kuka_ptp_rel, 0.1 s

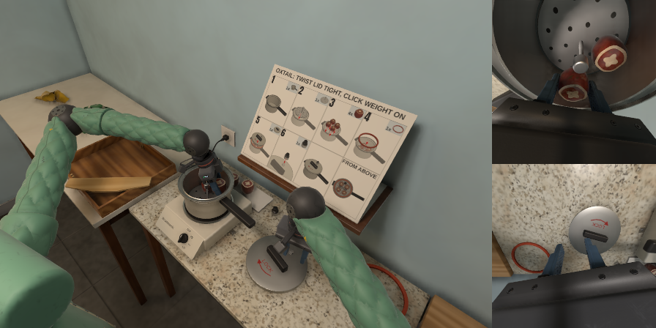R joints 103 59 -79 123 -73 104 -124, 601 -263 996, 0 0 -100, -18 98 0, 40. L joints 111 48 -98 119 100 -73 19, 688 116 946, 19 -24 -95, 78 62 0, 52. Torso joints 451. Camera 173 -434 1716, 58 48 -66, 64 -76 1

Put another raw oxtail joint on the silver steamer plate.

L: PTP_REL {A1 -0.67, A2 0.09, A3 -0.36, A4 0.34, A5 -0.91, A6 0.56, A7 0.27}
L: GRIP(47.7)
